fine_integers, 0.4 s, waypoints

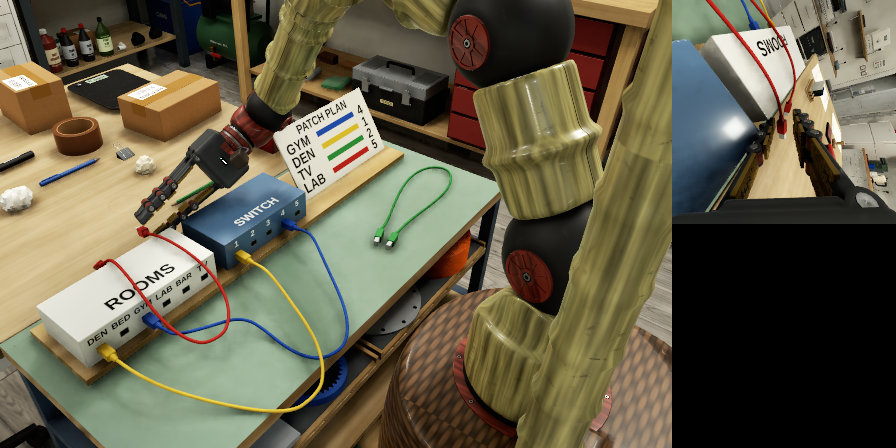R 675 48 79, 19 86 -47, 42 36 83, 29. Base. Camera -49 496 670, 48 -64 -60, -79 -61 0
67455,4779,7851,-7228,-25367,-15867,2895,0,0,0

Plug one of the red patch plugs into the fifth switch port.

67515,6472,6783,-7321,-25348,-15835,0,26,45,3
